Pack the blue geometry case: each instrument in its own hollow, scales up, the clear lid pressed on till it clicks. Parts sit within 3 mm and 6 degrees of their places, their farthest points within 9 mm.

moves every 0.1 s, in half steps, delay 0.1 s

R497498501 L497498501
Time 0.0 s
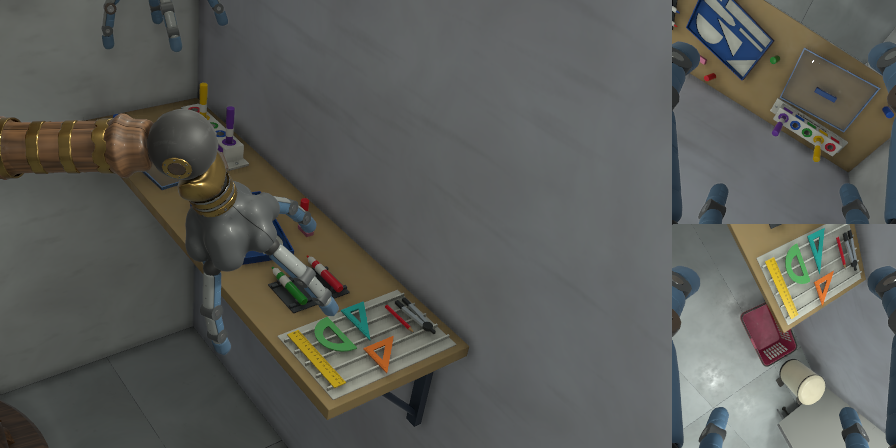C535 R495694488538589525579482442195t500390679i609500679m500609679r391500679e364639479 L435670642522597489408517466196t500610679i610500679m500390679r390500679e389603550

Ri503500499r497500499
Ri513500494r487500494
Ri523500489r477500489
Ri526500486r474500486
Ri522500486r478500486
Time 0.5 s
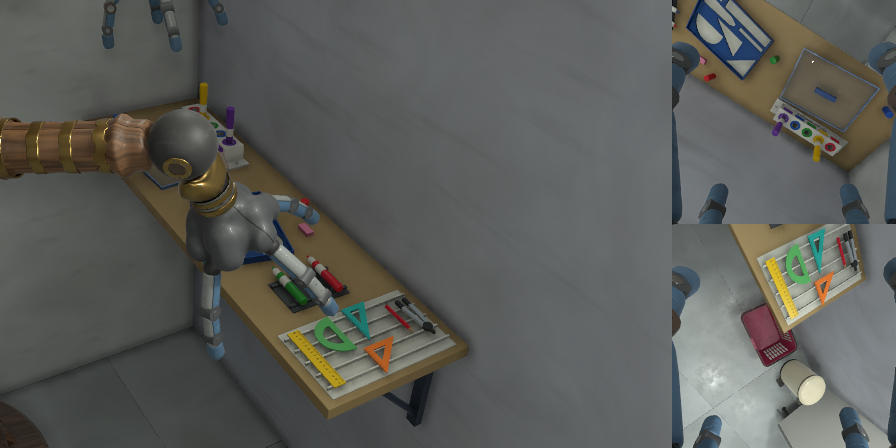C535 R495694488538589525579482442195t500390679i631500669m500609679r369500669e364639479 L435670642522597489408517466196t500610679i610500679m500390679r390500679e390603550

Ri515500488r485500488
hold
Ri505500496r495500496
Rt500501500 Lt500499500i499500500m500501500r501500500
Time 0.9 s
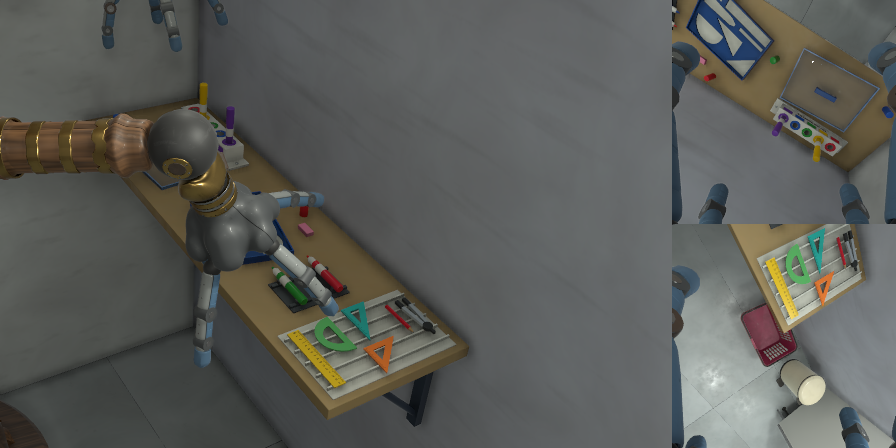C535 R495694488538589525579482442195t500390679i645500658m500609679r355500658e364639479 L435670642522597489408517466196t500610679i610500679m500390679r390500679e390603550

R499500502498498499500t500506500m500494500 L494502503501500498500t500494500i494500500m500506500r506500500
R500504504496492500500t500511500m500489500 L492506507504500497500t500488500i488500500m500512500r512500500
R503510511490484502500t500511500m500489500 L485514515508500498500t500489500i488500500m500512500r512500500
R509518516485476503500t500509500m500489500 L478522524512500495500t500491500i489500500m500511500r511500500
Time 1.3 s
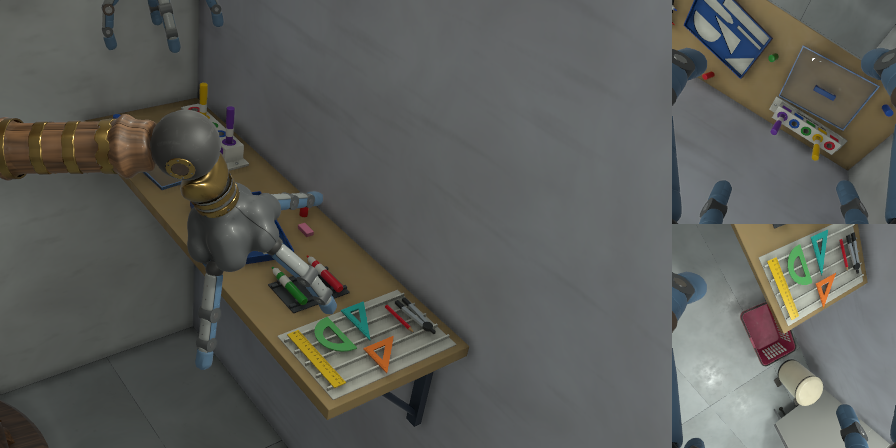C535 R496695489536590524583480448179t500401679i646500657m500599679r354500657e366639478 L434672644523597492408519467178t500599679i599500679m500401679r402500679e388605550

R516526522479466505500t500506500m500489500 L470532531518500492500t500494500i489500500m500511500r511500500
R520534526475456505500t500505500m500489500 L463540539522500489500t500495500i489500500m500511500r511500500
R521538529474450506500t500505500m500489500 L459544544524500488500t500495500i489500500m500511500r511500500e452534488
R521538532475448509500t500507500m500489500 L457546547526500489500t500493500i489500500m500511500r511500500
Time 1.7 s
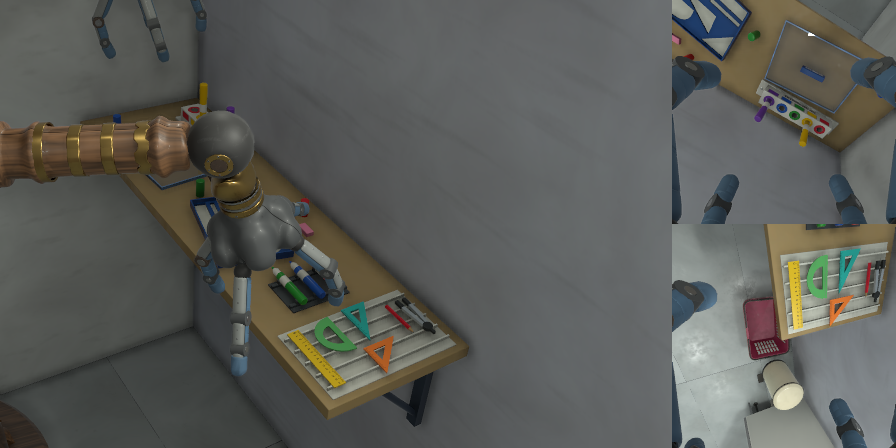C535 R500703494526595517596478481158t500409679i646500657m500586679r354500657e377639475 L427680653530595507410531471157t500591679i586500679m500414679r414500679e378612547

R524538531476446510500t500508500m500489500 L458546545526500489500t500492500i489500500m500511500r511500500
R524540531478446511500t500508500m500489500 L455548546526500489500t500491500i489500500m500511500r511500500
R522540530480446512500t500508500m500489500 L455548546528500490500t500491500i488500500m500512500r512500500
R520538531482446513500t500508500m500496500 L458546545528500490500t500491500i495500500m500505500r505500500
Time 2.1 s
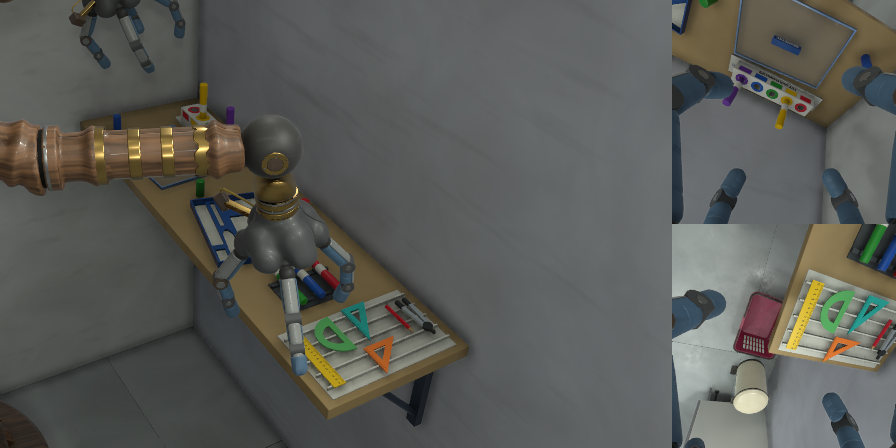C535 R505713501512599508596487526135t500418679i646500657m500573679r354500657e395636472 L418691664537589526412543479133t500581679i572500679m500428679r428500679e365620545

R517532527486452513500t500508500m500495500 L463540539524500490500t500491500i495500500m500505500r505500500
R516526522489462512500t500508500m500496500 L469534533518500492500t500491500
R511518517494472508500t500508500 L476524523514500496500t500501500i497500500m500503500r503500500
R505512512497482505500t500502499m500496499 L484514514508500498500t500494499i486500498m500514498r514500498
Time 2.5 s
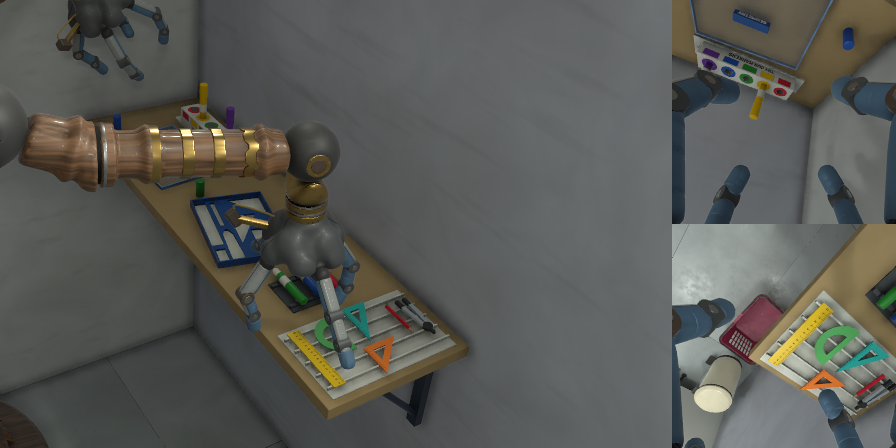C535 R509720505501600501584499555120t500429679i646500657m500568679r354500657e410631473 L412698672542582538415551486120t500571679i568500679m500432679r432500679e356624545

R502504505499492502500t500512498i497500503m500481496r503500503 L490506506505500498500t500497500i499500500m500501500r501500500
R499500502500498500500t500501500i499500500m500498500r501500500 Lt500492499i492500499m500508499r508500499
Rt500501501i500500499m500504501r500500499 Lt500498500i506500501m500494501r494500501
Rt500497501i502500498r498500498
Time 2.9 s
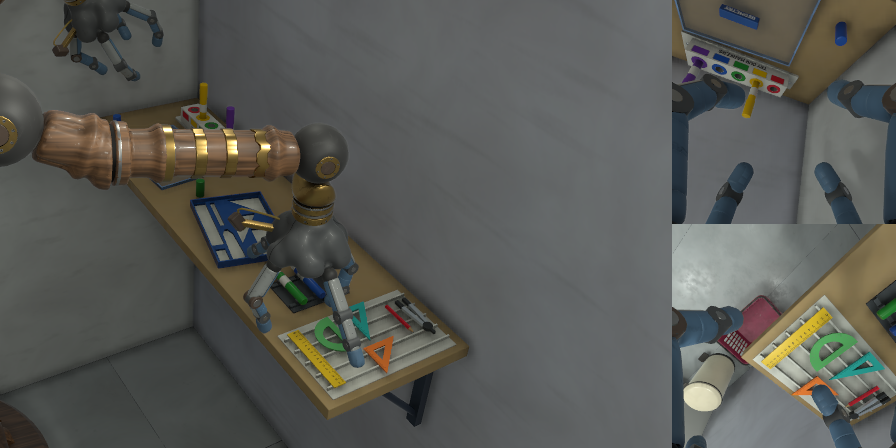C535 R509721506500600500581500558109t500433679i644500659m500562679r356500659e412630473 L411699673543581540415551487108t500566678i561500678m500439678r439500678e355624545

hold
Lt500501500i503500500m500497500r497500500
R496496500 L497500501
R495494502
hold
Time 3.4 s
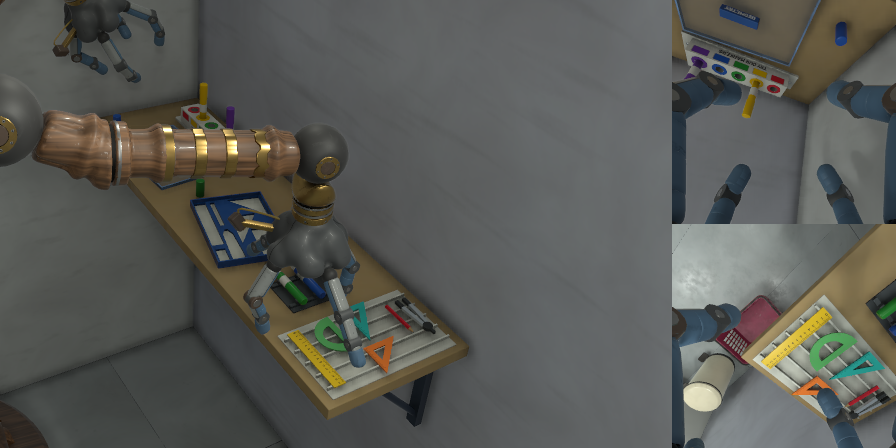C535 R509721506500600500581500558114t500433679i646500657m500567679r354500657e411630473 L411699673543581540415551487114t500567679i567500679m500433679r433500679e355624545

hold
hold
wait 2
Re506506494 Le509506500
Re506514494 L496498500e510510498
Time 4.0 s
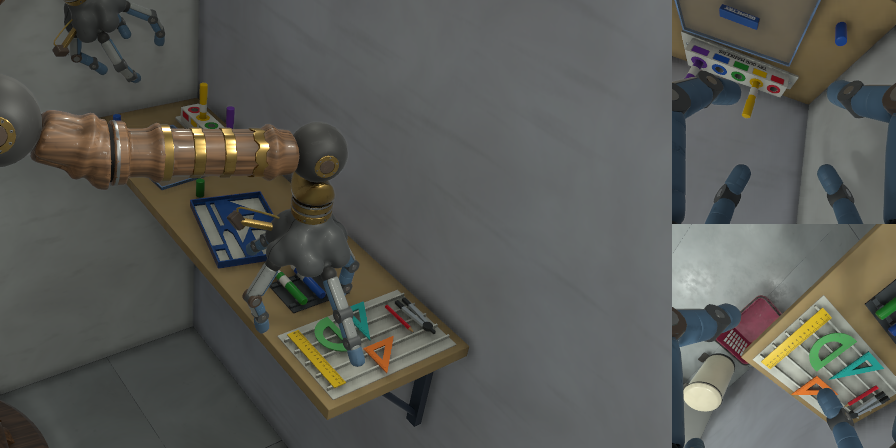C535 R509721506500600500581500558114t500433679i646500657m500567679r354500657e412631472 L411699673543581540415551487115t500567679i567500679m500433679r433500679e356625545

Re504518497 Le507516499
Re503518499 Le504518500
R497496501e503522499 Le506520501
Re503526499 Le507524499
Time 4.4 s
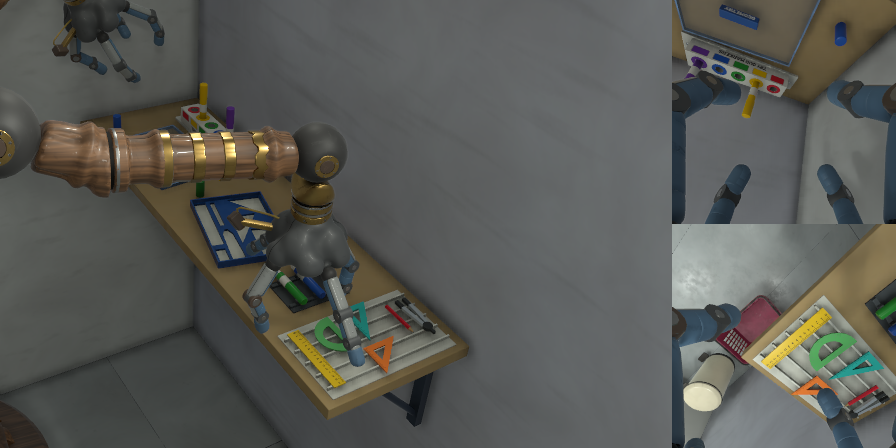C535 R509721506500600500581500558114t500433679i646500657m500567679r354500657e411636472 L411699672543581540415551487115t500567679i567500679m500433679r433500679e357629544

Re503530499 Le507528499
Re503532499 L497498501e507530499
Re503534499 Le506532501
Re504536500 Le508536502
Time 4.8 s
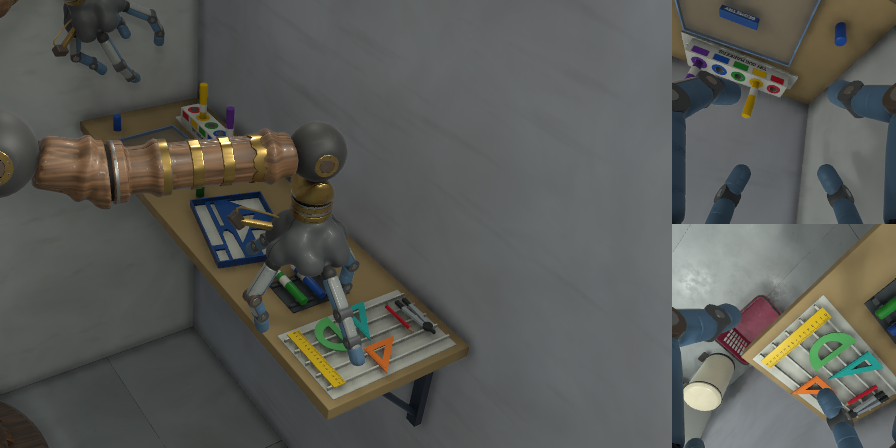C535 R509720506500600500581500558114t500433679i646500657m500567679r354500657e410643471 L411699672543581540415551487115t500567679i567500679m500433679r433500679e358635543

Re505538498 Le508538502
Re508538498 Le508538502
R497496501e508538498 Le508538502
Re507538499 Le510538503
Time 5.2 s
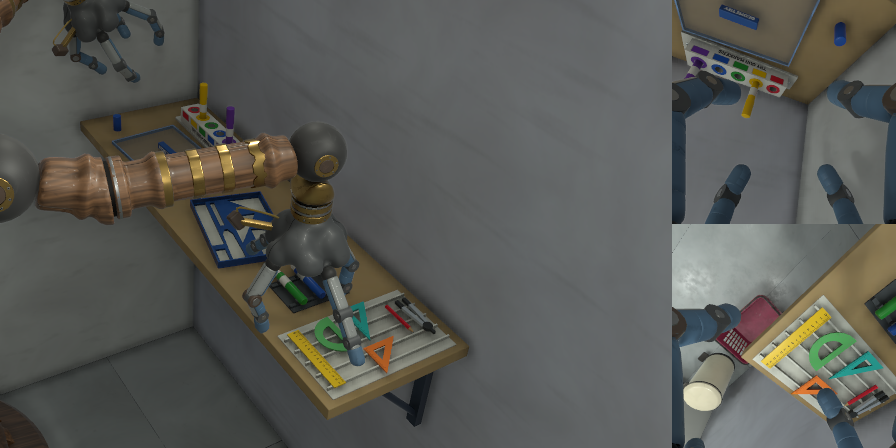C535 R509720506500600500581500558114t500433679i646500657m500567679r354500657e410653471 L411699673543581540415551487115t500567679i567500679m500433679r433500679e360643542

Re509538500 Le509538505
Re512536499 Le509538505
Re513536498 Le508538506
Re513536498 Le508540506
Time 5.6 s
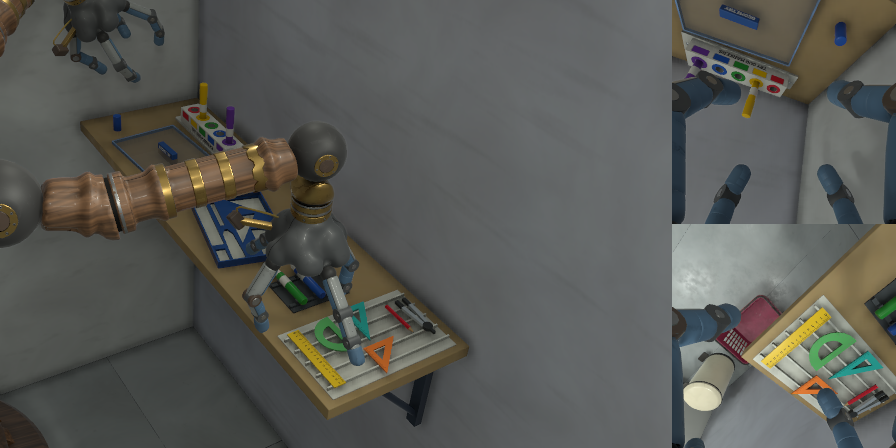C535 R509720506500600500582500558114t500433679i646500657m500567679r354500657e411661471 L411699672543581540415551487115t500567679i567500679m500433679r433500679e361652542

Re512536499 Le510540507
Re513536500 Le510540507
Re514534499 L499500502e509540509
Re514534499 Le509538509
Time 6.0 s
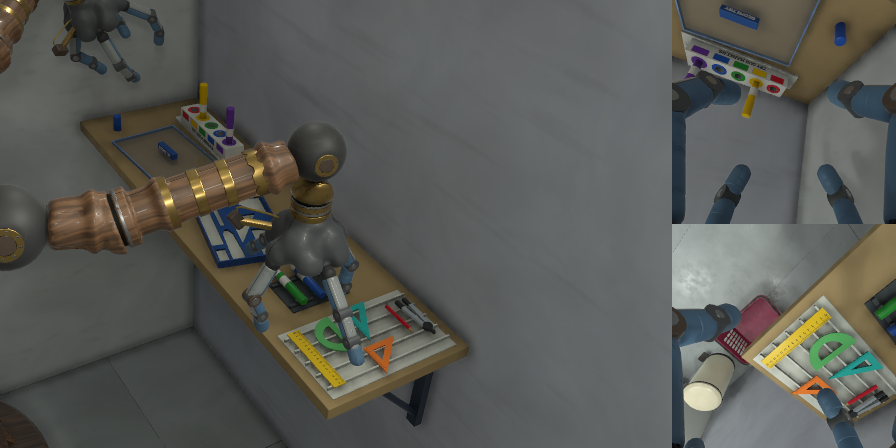C535 R509720506500600500582500558114t500433679i646500657m500567679r354500657e412670470 L411699673543581540415551487115t500567679i567500679m500433679r433500679e363660544

R498500499e514532499 Le510538510
R497500501e514530499 Le509536509
Re514524499 L497500501e509530509
Re512520499 Le507524508
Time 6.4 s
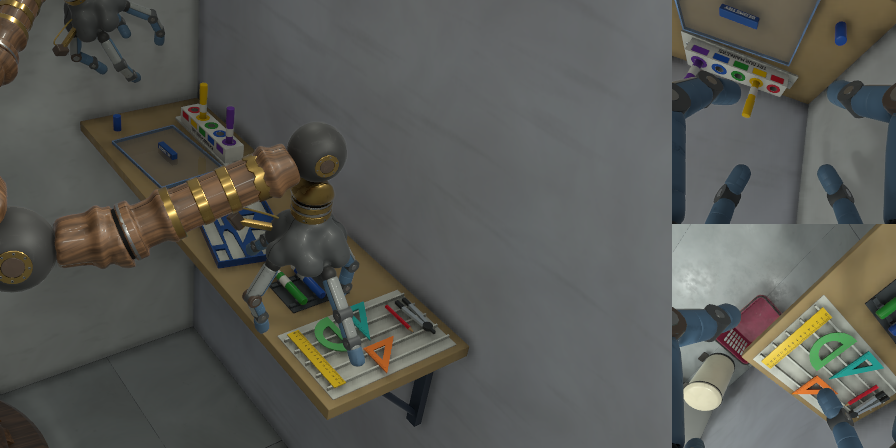C535 R509720506500600500581500558114t500433679i646500657m500567679r354500657e414677470 L411699673543581540415551487115t500567679i567500679m500433679r433500679e365668545

Re512516499 Le505520507
Re509512500 Le506516506
R498500499
Re507504499 Le503508504
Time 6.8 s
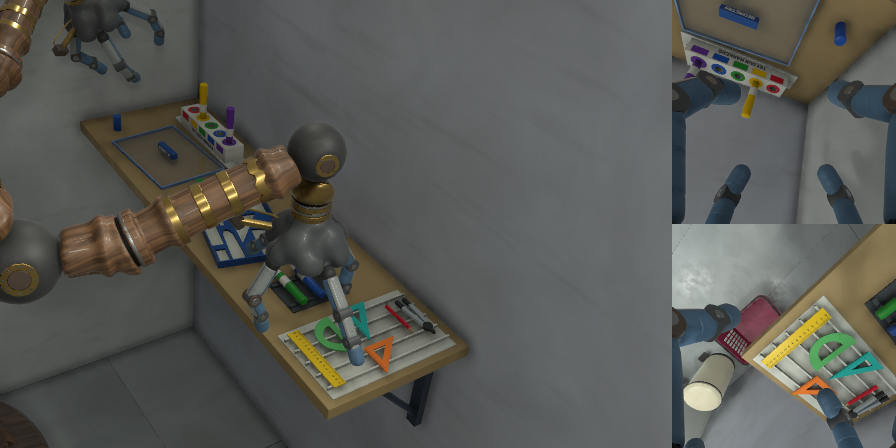C535 R509720506500600500581500558114t500433679i646500657m500567679r354500657e415680470 L411699673543581540415551487115t500567679i567500679m500433679r433500679e366671546

L497502501
hold
hold
hold
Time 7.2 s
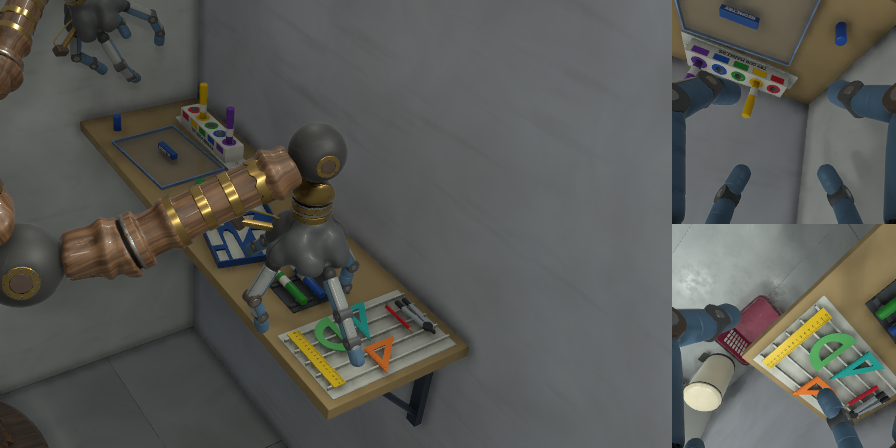C535 R509721506500600500582500558114t500433679i646500657m500567679r354500657e416681470 L411699673543581540415551487115t500567679i567500679m500433679r433500679e366672546

R498502504t500503500m500497500
R498506504t500509500m500491500
R502512505501500498500t500512500m500488500
R502520508t500512500m500488500
